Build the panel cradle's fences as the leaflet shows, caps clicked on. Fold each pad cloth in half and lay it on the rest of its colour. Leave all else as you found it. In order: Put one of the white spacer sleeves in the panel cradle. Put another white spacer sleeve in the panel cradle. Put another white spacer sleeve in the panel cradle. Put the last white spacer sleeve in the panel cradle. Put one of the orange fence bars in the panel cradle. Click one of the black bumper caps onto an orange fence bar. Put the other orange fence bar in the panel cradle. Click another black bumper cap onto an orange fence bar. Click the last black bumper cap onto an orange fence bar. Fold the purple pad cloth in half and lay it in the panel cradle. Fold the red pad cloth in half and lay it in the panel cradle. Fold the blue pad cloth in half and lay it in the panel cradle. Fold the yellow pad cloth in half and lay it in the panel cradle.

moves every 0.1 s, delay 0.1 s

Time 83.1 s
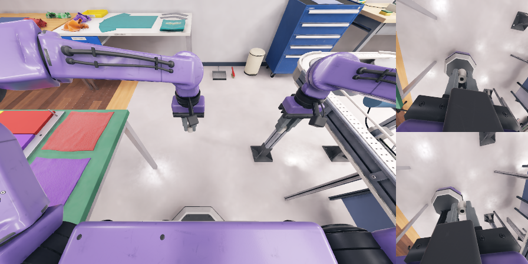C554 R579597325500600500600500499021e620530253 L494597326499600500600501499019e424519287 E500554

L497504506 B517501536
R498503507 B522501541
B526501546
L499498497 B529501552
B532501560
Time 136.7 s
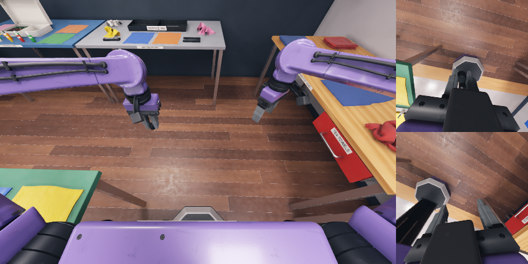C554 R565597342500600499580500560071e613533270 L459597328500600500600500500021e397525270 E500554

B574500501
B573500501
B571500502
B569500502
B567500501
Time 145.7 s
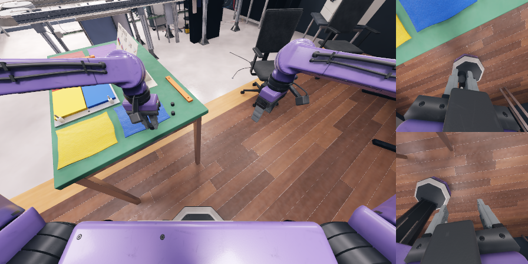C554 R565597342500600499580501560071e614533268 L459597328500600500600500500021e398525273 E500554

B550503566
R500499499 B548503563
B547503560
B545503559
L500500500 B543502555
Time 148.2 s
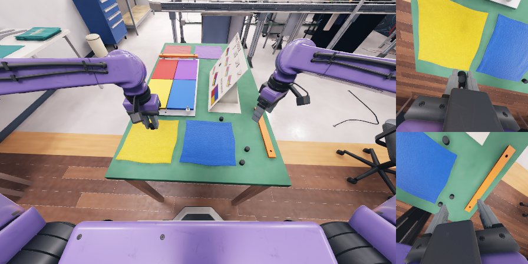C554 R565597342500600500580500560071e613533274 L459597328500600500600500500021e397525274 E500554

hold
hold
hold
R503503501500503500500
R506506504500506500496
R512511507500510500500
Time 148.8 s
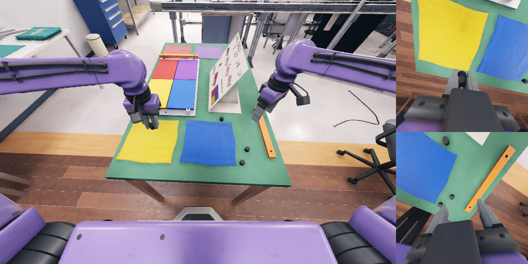C554 R565598342500600499580500559071e613533274 L459597328500600500600500500021e397525274 E500554

R516515509500513500500
R521521512500518500500
R525525514500522500495
R528528516500524500500
R529528517501525500497e503511506
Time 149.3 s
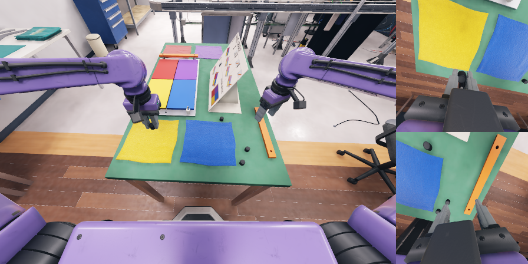C554 R572604346499600499591501541062e614535274 L459597328500600500600500500021e397525274 E500554

R530528517501526499500e503511507
R530528516500526499500
R527526515500523499500
R523523513500520500497
R518518510501516500500
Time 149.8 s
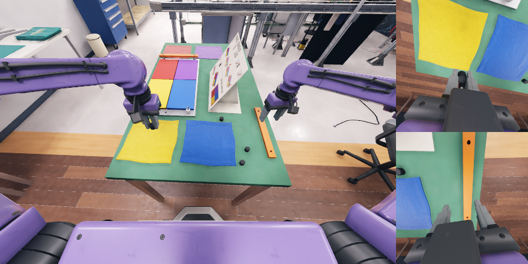C554 R582614352500600499599500512059e614539277 L459597328500600500600500500021e397525274 E500554

R514513508501512500500
R509508505
R505504503500504500500
hold
R500500500
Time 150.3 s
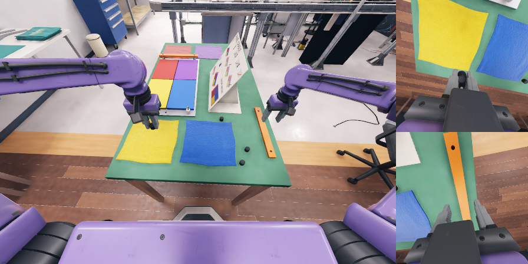C554 R588620355500600500600500496056e614540279 L459597328500600500600500500021e397525274 E500554

hold
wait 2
R500506500
R500514500
R500525500
R500534501e501513507
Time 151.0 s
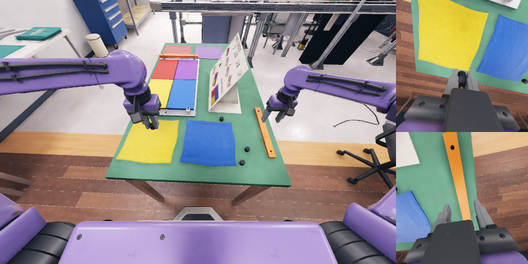C554 R588621355500600500600500496056e614541279 L459597328500600500600500500021e397525274 E500554

R501540500e501516509
R501541500501500500500e501517510
R500536500e500515509
R500529500
R500518500
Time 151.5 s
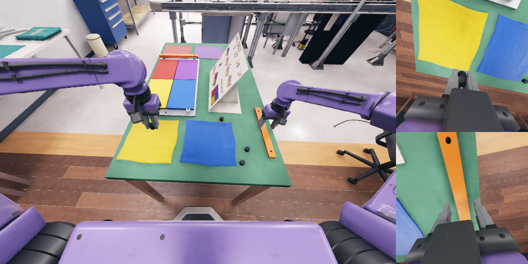C554 R588635355500600500600500496056e614546283 L459597328500600500600500500021e397525274 E500554

hold
R500503500
hold
hold
hold
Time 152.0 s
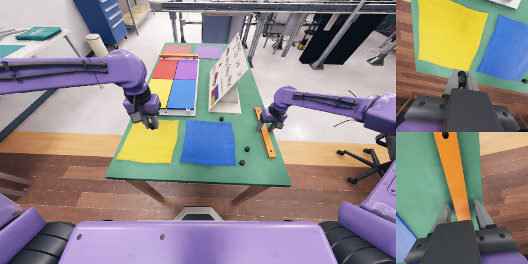C554 R588639355500600500600500496056e614548284 L459597328500600500600500500021e397525274 E500554

R500500500500500500460
R500500500500500500460
R500500500500500500465
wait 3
R500494499 L499500501500501500500
R500486498 L498500501500502500500
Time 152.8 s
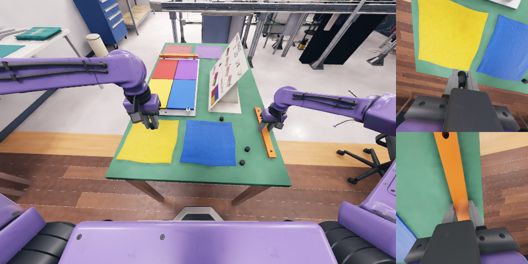C554 R588639355500600500600500496031e614548284 L459597328500600500600500500021e397525274 E500554

R500476495 L496500503500503500500
R499469491 L495500503500504500500
R497465483500498499500 L493500505500505500500
R493463474499496499500e512486474 L492500506500507500500
R487464463499493500500 L492499507500507500500
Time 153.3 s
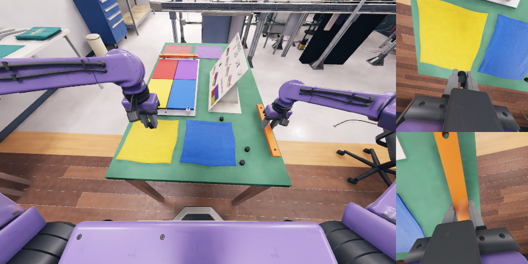C554 R588630352500600501600500496031e615544280 L457597330500600500600500496021e397525274 E500554

R482466453499492500500 L492499507500508500500
R478472449499491500500 L492499507500508500500
R475477450499490500500 L491500507500508500500
R474485457499488500500e510498477 L491500508501508500500
R475490465499485500500e507501485 L491500508500508500500
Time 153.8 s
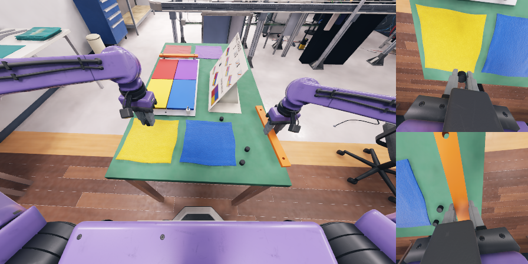C554 R580618335500600501600500507031e621540267 L454597333500600500599500485021e395528275 E500554

R476495472499483500500e505502491 L491500508500508500500
R478496476499481500500e503501495 L491500508500508500500
R477497477499480500500e502501497 L491500507500508500500
R477497478500480500500 L491500507500508500500
R477497479500480500500 L491500507500507500500
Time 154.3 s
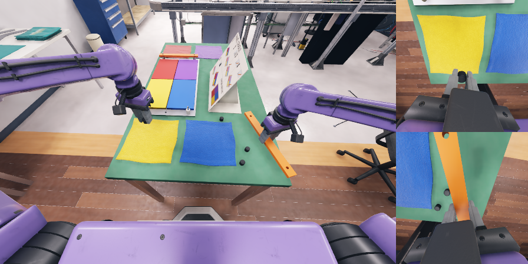C554 R571616324500600500595500530031e623540262 L451597335500600500597500475021e393530275 E500554

R477497481500480500500 L491500508500507500500
R477497482500480500500 L491500508501508501500
R477498482499480500500 L492500508500508501500
R477498483500480500500 L492500507500508500500
R477498484500481500500 L492500507500508500500
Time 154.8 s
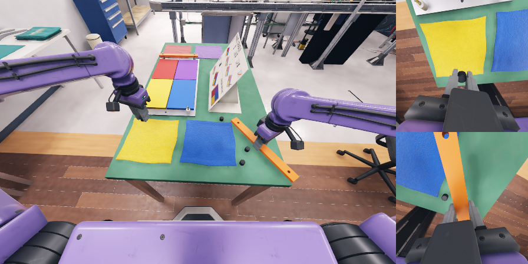C554 R563615318501600500585499552031e623539263 L448597338500600500594500466021e392532276 E500554

R477498485500480501500 L491500507500508500500
R476499486499480501500 L491500507500508500500
R476499488499480501500e493497512 L491500508500508500500
R476499489500480500500e491496513 L491500508500508500500
R476499490500480500500e490496514 L491500508500508500500
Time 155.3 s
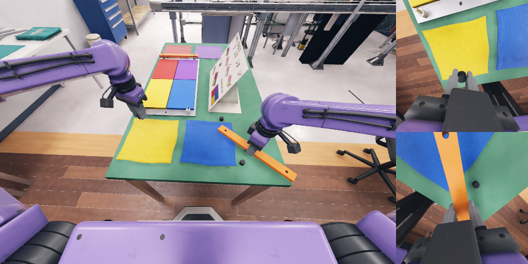C554 R554615312500600500567500575031e620537266 L444597341500600500589500455021e391533277 E500554

R476499491500480500500 L491500507500508500500
R476499493500481500500 L491499507500507500500
R476499494500481500500 L492500507500507500500
R478499496500482501500 L492500507500507500500
R480499497500484501500 L493500506501506500500e497507502
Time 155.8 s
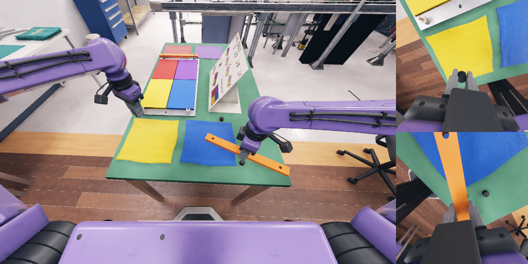C554 R545615309501600500547500588031e615534271 L441597344500600500585500447021e391535277 E500554

R484499498500488501500 L495500505501505500500
R488500499500491500500 L496499503501504500500
hold
R496500500500497500500 L499500501
hold
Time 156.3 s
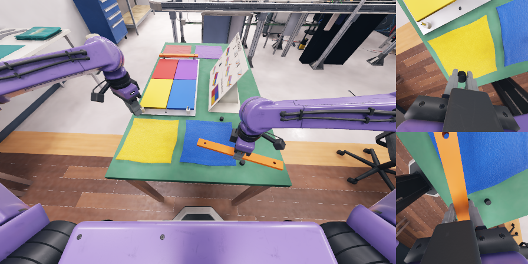C554 R539615308501600500532500595031e611533275 L439597346500600501581500441021e390537278 E500554

hold
hold
hold
B504500504
B516500517
L499500501499500500500 B532501536
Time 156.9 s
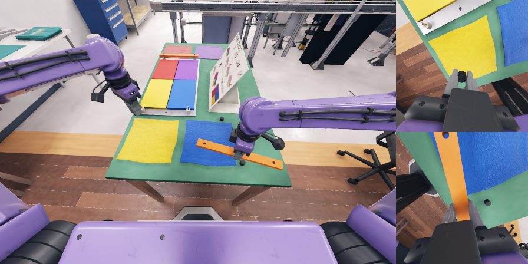C554 R539615309500600500531500595031e611533275 L439597346500600501581500441021e390537279 E500554

L498502503 B547502553
R498501506 B555503562
B557503563
L498500499 B552503557
L499498497 B541502544
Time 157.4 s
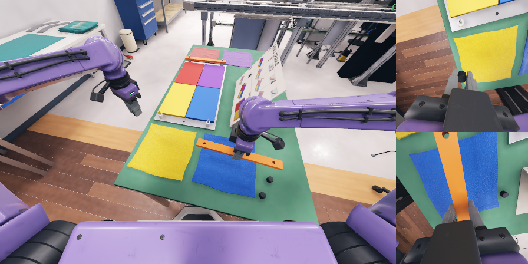C555 R539615308500600499531501595031e612533270 L439597345500600499581499441021e391537276 E500554

B524501527
L501498497
R502498495 L503497497
hold
hold
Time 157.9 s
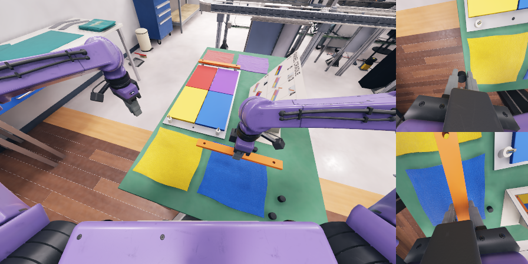C554 R539614308500600500531500595031e611533276 L439597346500600500581500441021e390537278 E500554

hold
hold
hold
hold
hold
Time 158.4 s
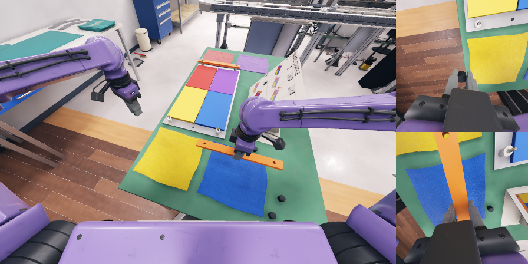C554 R539615308500600500531500595031e611533276 L439597346500600500581500441021e390537278 E500554

hold
hold
hold
hold
R496499504
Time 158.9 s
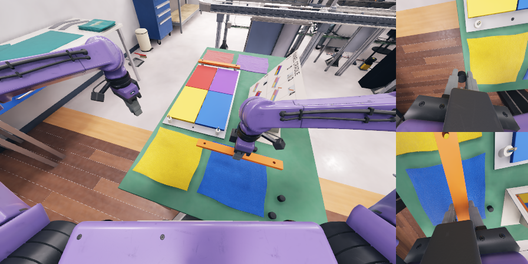C554 R539615308500600500531500595031e611533276 L439597346500600500581500441021e390537278 E500554

R491500510
R484500518
R477500524
R470499531
R465500537
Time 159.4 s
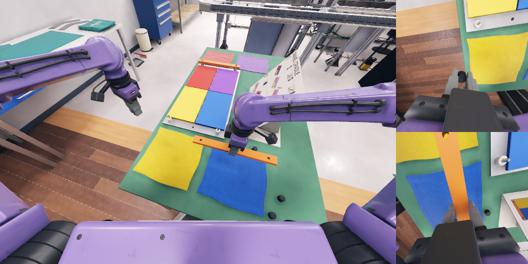C554 R534615314501600500531500595031e607532279 L439597346500600500581500441021e390537278 E500554

R462500541e460502532
R461500542e460506531
R462500541
R463500541
R463500540
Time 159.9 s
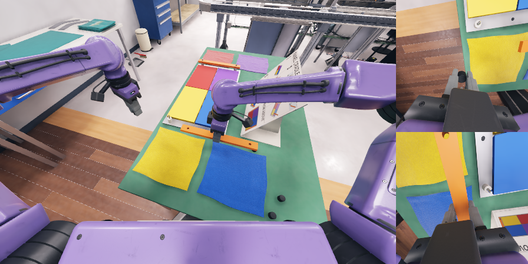C554 R520615329501600499531500595031e591532291 L439597346500600500581500441021e390537278 E500554

R464501540
R465501539
R466501539501499501500
R466502538e462520518
R468504537
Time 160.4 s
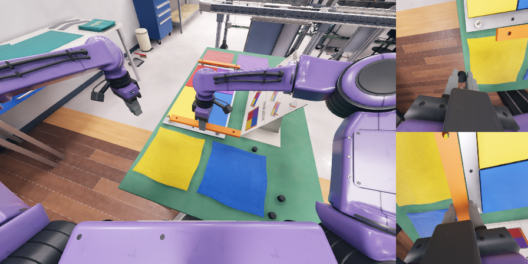C554 R507615344500600499531501595031e575536300 L439597346500600500581500441021e390537278 E500554

R471510533
R476515528
R481517521
R487516516
hold
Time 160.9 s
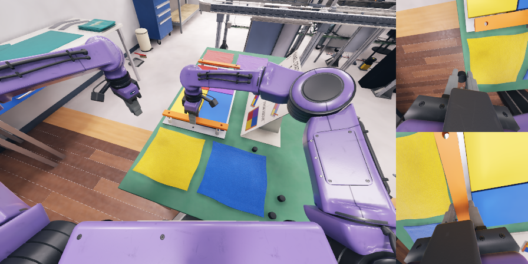C554 R497620355500600499530501595031e562544305 L439597346500600500581500441021e390537278 E500554

R497505505
R499502502
hold
hold
hold
hold
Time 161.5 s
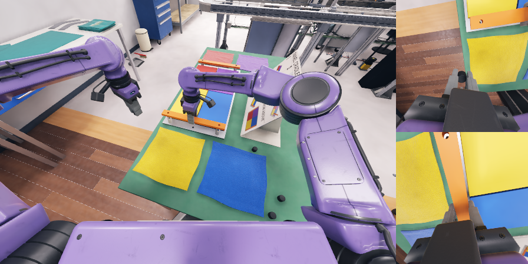C554 R495622357500600500530500595031e559547306 L439597346500600500581500441021e390537278 E500554

R500500500
R500501501
R500502501
R500503501
R500504500
R500504500
R500504500
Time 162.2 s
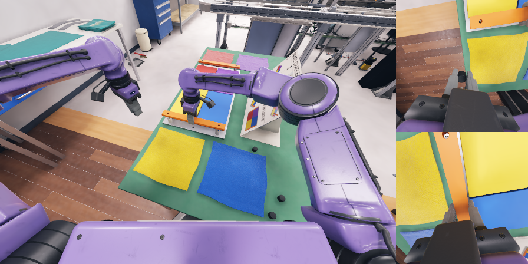C554 R495623358500600500530500595031e558548306 L439597346500600500581500441021e390537278 E500554

R500503500
R500503500
R501503500
R501504500
R501504500
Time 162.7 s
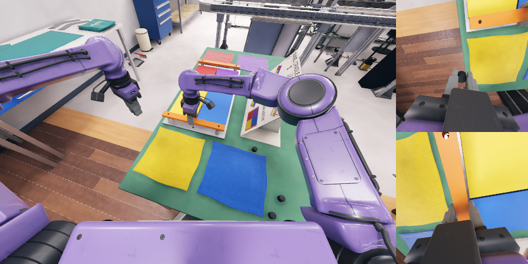C554 R495625358500600500530500595031e558548307 L439597346500600500581500441021e390537278 E500554

R500504500
R500504500
R500504500
R500504500
R500504500
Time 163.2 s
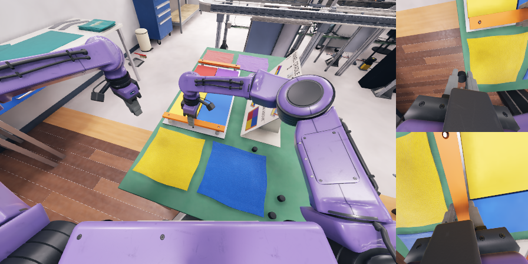C554 R495626358500600500530500595031e558549307 L439597346500600500581500441021e390537278 E500554

R500504500
R500503500
R500503500
R500503500
R500504500
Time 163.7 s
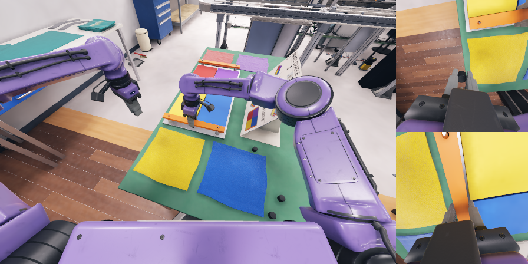C554 R495628358500600500530500595031e558550307 L439597346500600500581500441021e390537278 E500554

R500504500
R500504500
hold
hold
hold
R501501500500500500519
